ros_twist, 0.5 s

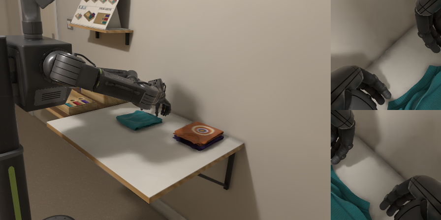R 667 -68 830, -9 9 -99, 99 10 -8, 33, tips 13 17 104, 18 62 106, 3 62 105, -10 62 103, -23 64 92. L 667 51 828, -10 -8 -99, -99 11 9, 37, tips 13 -14 104, 17 -64 105, 4 -65 105, -11 -65 102, -23 -66 92. Base. Camera -352 -1037 1385, 69 63 -35, 69 -72 7

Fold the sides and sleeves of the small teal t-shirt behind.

right_twist: {linear: {x: 0.000, y: 0.001, z: -0.010}, angular: {x: 0.02, y: 0.05, z: 0.02}}
right_gripper: {position: 0.033}
right_thumb: {thumb_x: 0.000, thumb_y: 0.000, thumb_z: 0.000}
right_index: {index_x: 0.000, index_y: 0.000, index_z: 0.000}
right_middle: {middle_x: 0.000, middle_y: 0.000, middle_z: 0.000}
right_ring: {ring_x: 0.000, ring_y: 0.000, ring_z: 0.000}
right_little: {little_x: 0.000, little_y: 0.000, little_z: 0.000}
left_twist: {linear: {x: -0.009, y: 0.000, z: -0.010}, angular: {x: -0.02, y: -0.01, z: -0.02}}
left_gripper: {position: 0.046}
left_thumb: {thumb_x: 0.000, thumb_y: 0.008, thumb_z: 0.000}
left_index: {index_x: 0.000, index_y: -0.008, index_z: 0.000}
left_middle: {middle_x: 0.000, middle_y: -0.008, middle_z: 0.000}
left_ring: {ring_x: 0.000, ring_y: -0.008, ring_z: 0.000}
left_little: {little_x: 0.000, little_y: -0.008, little_z: 0.000}
cmd_vel: {linear: {x: 0.000, y: 0.000}, angular: {z: 0.000}}
